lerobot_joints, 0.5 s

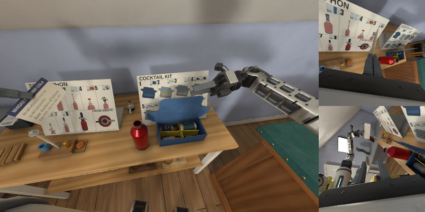R joints 62 44 -62 81 -31 77 -23, 447 -87 324, -30 94 -17, 50 1 -87, 30. L joints 92 117 -82 111 -57 66 -7, 332 466 344, 58 -39 -71, -9 -90 43, 0. Torso joints 453. Base. Camera 120 9 567, 69 8 -72, 11 -99 0
{"right_j1.pos": 61.8, "right_j2.pos": 44.1, "right_j3.pos": -62.3, "right_j4.pos": 81.2, "right_j5.pos": -31.4, "right_j6.pos": 76.9, "right_j7.pos": -22.5, "right_grip.pos": 28, "left_j1.pos": 91.9, "left_j2.pos": 117.4, "left_j3.pos": -82.1, "left_j4.pos": 110.9, "left_j5.pos": -57.4, "left_j6.pos": 65.5, "left_j7.pos": -7.3, "left_grip.pos": 0, "t1.pos": 453.0, "forward.pos": 0.0, "left.pos": 0.0, "turn_left.pos": 0.0}

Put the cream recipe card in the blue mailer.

{"right_j1.pos": 61.8, "right_j2.pos": 44.2, "right_j3.pos": -62.3, "right_j4.pos": 81.3, "right_j5.pos": -31.4, "right_j6.pos": 76.8, "right_j7.pos": -22.5, "right_grip.pos": 28, "left_j1.pos": 94.9, "left_j2.pos": 107.5, "left_j3.pos": -88.8, "left_j4.pos": 117.3, "left_j5.pos": -45.8, "left_j6.pos": 57.4, "left_j7.pos": -8.4, "left_grip.pos": 0, "t1.pos": 452.8, "forward.pos": 0.0, "left.pos": 0.0, "turn_left.pos": 0.0}
